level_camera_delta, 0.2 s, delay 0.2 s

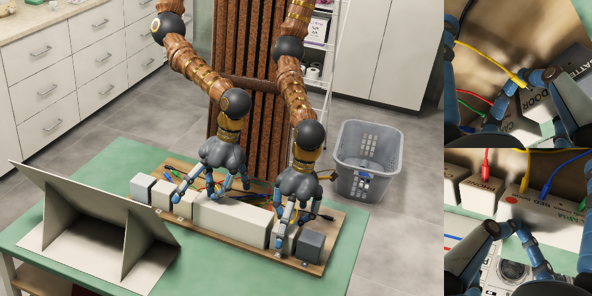R 15 880 1111, -18 98 -11, 56 1 -83, 0, tips 0 -6 179, 125 0 173, 0 9 178, -124 0 173. L 246 949 1074, -6 99 -12, 90 0 -43, 6, tips 0 12 178, 117 0 177, 0 -13 178, -115 0 177. Camera 1854, 3 55 84, 100 -5 0

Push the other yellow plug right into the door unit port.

R501513500500500499500t500507497i500500500m500492496r500500500 L498501494504499498494t500474481i500500500m501539469r500500500
